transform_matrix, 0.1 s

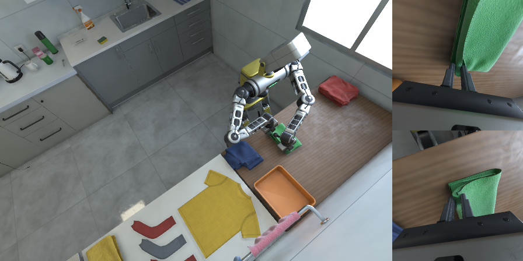R 279 -103 52, 13 26 -96, 5 96 26, 16. L 445 -111 53, 12 27 -96, 5 96 27, 16. Base. Camera 662 -808 1345, -49 17 -86, 54 83 -14
right matrix: -0.990 0.047 0.133 0.279 0.080 0.963 0.256 -0.103 -0.116 0.264 -0.958 0.052; gripper: 0.016
left matrix: -0.992 0.049 0.117 0.445 0.079 0.961 0.266 -0.111 -0.099 0.273 -0.957 0.053; gripper: 0.016
base: 0.000 0.000 0.000

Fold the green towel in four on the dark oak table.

right matrix: -0.990 0.048 0.130 0.278 0.075 0.975 0.208 -0.108 -0.117 0.216 -0.969 0.057
left matrix: -0.993 0.052 0.110 0.445 0.075 0.973 0.220 -0.117 -0.095 0.227 -0.969 0.057
